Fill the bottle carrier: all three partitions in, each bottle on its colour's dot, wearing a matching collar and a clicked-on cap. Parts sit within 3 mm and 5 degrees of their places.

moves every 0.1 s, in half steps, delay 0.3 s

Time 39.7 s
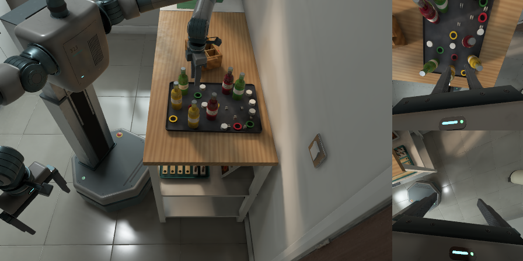C554 R401707318500600500456500410128e317649329 L507721467500600501530501405042e514654554

L497528453
L499518478
hold
hold
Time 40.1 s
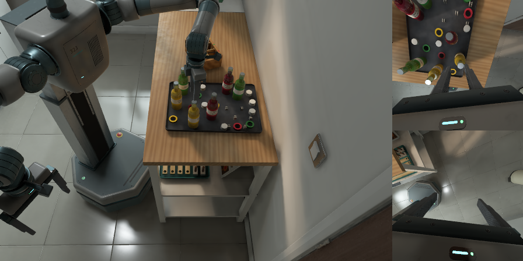C554 R401707318500600500456500410128e317649329 L507726454500600500529500404042e516656539

L499498502
hold
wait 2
L499498504
L499498506
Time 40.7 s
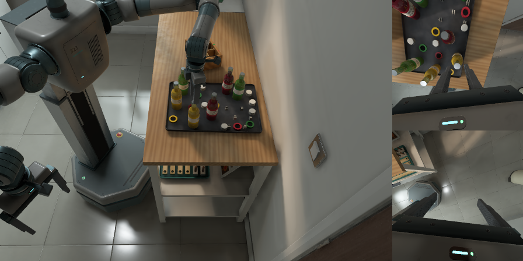C554 R401707318500600500456500410128e317649329 L507727453500600500529500404042e516656538

hold
hold
hold
L499516502
L499534502
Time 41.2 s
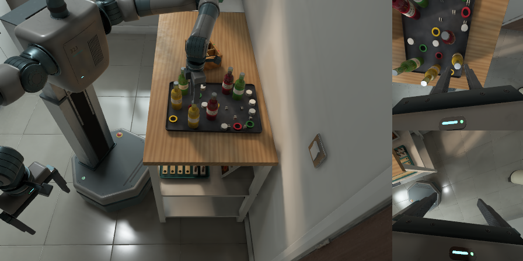C554 R401707318500600500456500410128e317649329 L507727454500600500529500404042e516656539

L499556504
L499564504
L499560504
L499548502500500500500
L499528502
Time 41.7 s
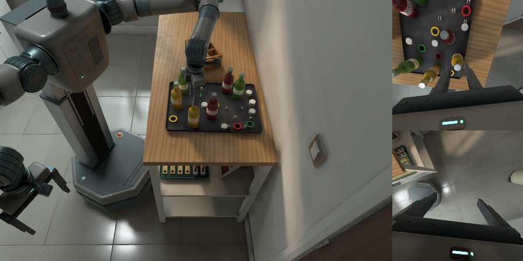C554 R401707318500600500456500410128e317649329 L507733454500600500529500404042e517661538

hold
hold
L499498502500500500460
L499498502500500500460
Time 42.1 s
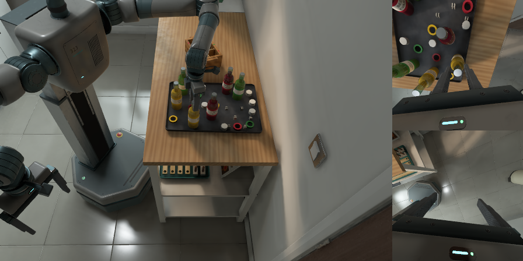C554 R401707318500600500456500410128e317649329 L507741454500600500529500404042e517665538

L499498502500500500460
L499498502500500500490
L499496504500500500490
L499476504500500500490
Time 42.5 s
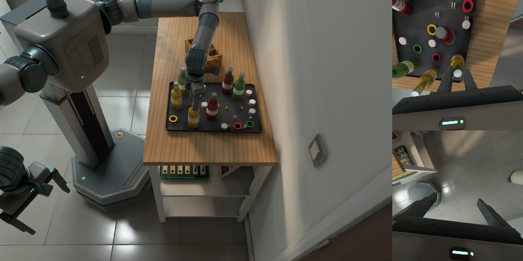C554 R401707318500600500456500410128e317649329 L507741454500600500529500404025e517665538

L500454508
L502424526
L502408551e491450547
L505414583e485452586
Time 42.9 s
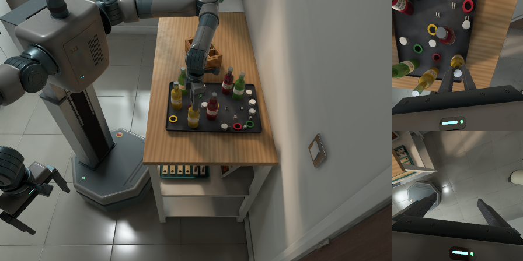C554 R401707318500600500456500410128e317649329 L507738454500600501529501404025e517663538

L508434611
L510456629
L512466637
L510472639
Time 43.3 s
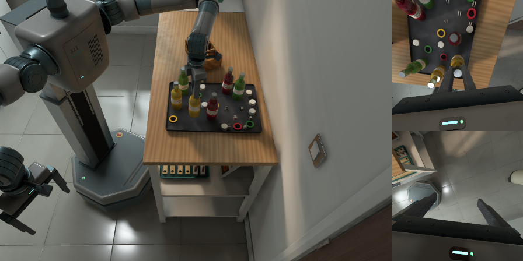C554 R401707318500600500456500410128e317650329 L508725465500600500529500404025e515656550

L510472639
L508472640e443504633
L510474639e437508626
L511474641e431512623
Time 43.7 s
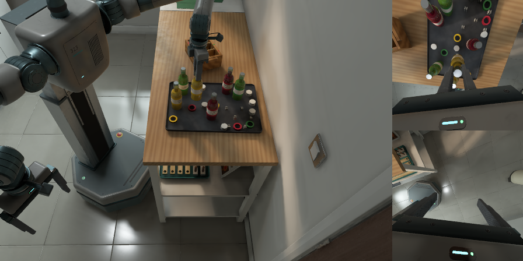C554 R401707318500600500456500410128e317650329 L510721488500600500529500404025e509656573

L510474639e427518616
L510474639e421520611
L510474639e418522604
L510474639e416526596
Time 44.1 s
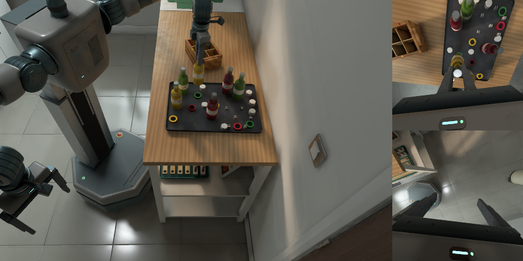C554 R401707318500600500456500410128e317650329 L512717511500600500529500404025e497658594

L510474639e415526586
L510472637e418528577
L510472637e418526569
L510472637
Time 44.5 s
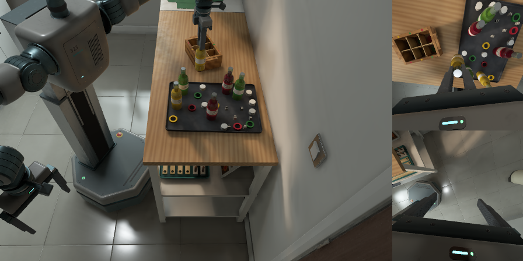C554 R401707318500600500456500410128e317649329 L514713534500600500529500404025e483662611

L512474639
L510474639
L510474639
L510472637
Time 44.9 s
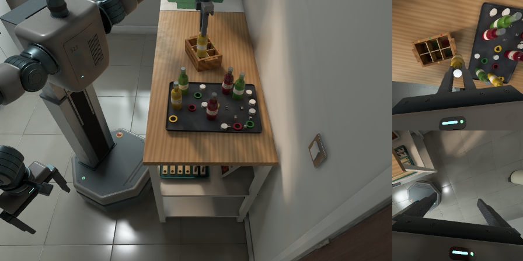C554 R401707318500600500456500410128e317649329 L516709557500600500529500404025e469667623

L512476637
L511490635
L510510631e449526520
L508538611e453528519
